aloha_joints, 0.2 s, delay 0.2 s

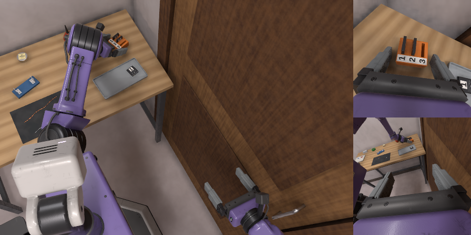R joints 99 69 88 126 131 46 -60, 414 -52 1122, 4 92 -39, 99 -8 -7, 94. L joints 118 46 -40 86 137 -57 53, 418 709 822, 75 26 -61, 33 -95 0, 94. Torso joints 749. Camera 139 -111 2002, 26 30 -92, 86 -50 8
[2.052, 0.809, -0.691, 1.493, 2.393, -0.996, 0.934, 1.00, 1.726, 1.213, 1.531, 2.206, 2.290, 0.798, -1.052, 1.00, 0.749]

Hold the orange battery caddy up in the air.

[2.050, 0.810, -0.689, 1.491, 2.392, -0.995, 0.934, 0.56, 1.726, 1.212, 1.531, 2.206, 2.290, 0.798, -1.052, 1.00, 0.749]
